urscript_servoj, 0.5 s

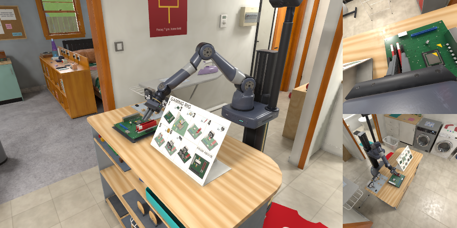R joints 27 57 69 61 25 100, 707 -234 93, 72 5 -70, 6 -100 0, 12. Torso joints 521. Base. Camera 1287 820 666, -54 -73 -42, -80 60 -2
servoj([0.4645, 0.9979, 1.1973, 1.0602, 0.4281, 1.7401])
rq_move(228)
set_torso([0.521])
set_base([0.000, 0.000, 0.0000])

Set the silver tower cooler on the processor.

servoj([0.4715, 0.9858, 1.2069, 1.0509, 0.4225, 1.7568])
rq_move(135)
set_base([0.000, 0.000, -0.0002])
